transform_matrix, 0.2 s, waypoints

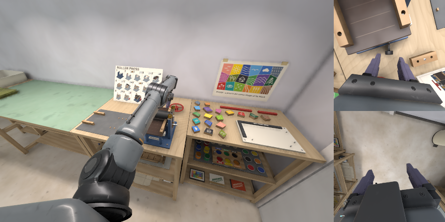R 420 -330 260, 0 0 -100, 0 -100 0, 94. L 241 828 90, -25 -27 -93, -66 75 -4, 48. Base. Head 83 36. Camera 171 87 601, 10 80 -59, 99 -12 0
right matrix: 1.000 -0.001 0.000 0.420 -0.001 -1.000 0.000 -0.330 0.000 0.000 -1.000 0.260; gripper: 0.094
left matrix: -0.711 -0.655 -0.254 0.241 -0.599 0.754 -0.268 0.828 0.367 -0.039 -0.929 0.090; gripper: 0.048
base: 0.000 0.000 0.000
head: 1.449 0.636

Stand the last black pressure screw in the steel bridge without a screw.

right matrix: 1.000 0.000 0.001 0.420 0.000 -1.000 0.000 -0.330 0.001 0.000 -1.000 0.260
left matrix: -0.622 -0.751 -0.222 0.240 -0.701 0.660 -0.271 0.823 0.350 -0.012 -0.937 0.075
head: 1.448 0.637
